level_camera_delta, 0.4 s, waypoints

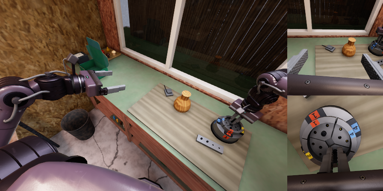R 482 536 304, -1 100 -1, -51 1 86, 8. L -118 297 360, 78 31 54, 58 -4 -81, 110. Base. Camera 634, 0 74 68, 100 0 0

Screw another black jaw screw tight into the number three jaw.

R501500500500499500515 L500500500500500500500 B500500500
